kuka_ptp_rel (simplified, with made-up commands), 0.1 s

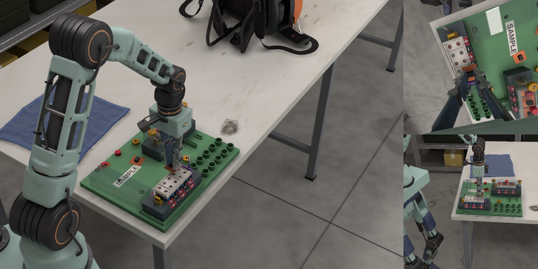R joints -30 26 -4 112 2 42 4, 431 199 991, 0 0 -100, -35 94 0, 16. Torso joints 423. Base. Camera -101 -791 2066, 40 64 -66, 84 -54 0

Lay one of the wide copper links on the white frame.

PTP_REL {A1 0.87, A2 0.27, A3 0.10, A4 -0.25, A5 0.12, A6 0.10, A7 -1.45}
GRIP(10.5)
